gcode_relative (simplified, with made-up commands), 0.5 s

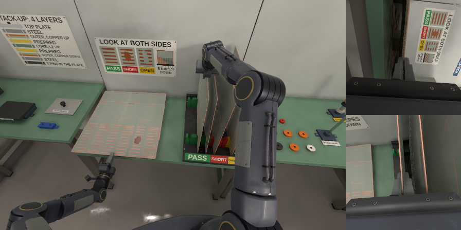R 736 -362 420, 47 -17 -86, -33 -94 0, 2. L 621 205 44, 94 -33 0, 0 0 100, 1. Base. Head -14 47. Camera 53 -19 925, 66 -16 -73, -24 -97 0

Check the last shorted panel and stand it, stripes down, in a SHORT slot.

T1 G91 G1 X0.3 Y-0.9 Z-1.8 A0.2 B0.3 C0.0 S23.5
T2 G91 G1 X-0.2 Y0.1 Z0.3 A-0.2 B-0.2 C-0.1 S22.4
